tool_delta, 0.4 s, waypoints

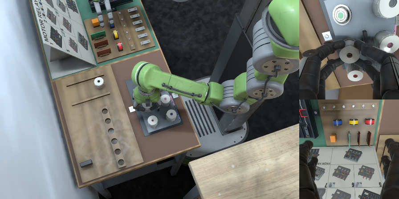R -177 1053 805, 0 100 0, 33 0 -94, 126, tips 18 -74 147, 18 74 147, -18 74 147, -18 -74 147. L -2 1187 458, 0 100 0, 100 0 9, 15, tips 19 16 145, 18 -15 145, -18 -15 146, -18 17 145. Base. Camera 1261, 1 93 37, 100 -1 0

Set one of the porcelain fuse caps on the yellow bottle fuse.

R500500500500500500500 L500500500500500606486t499488495i500514494m500517493r500485494 B499500500
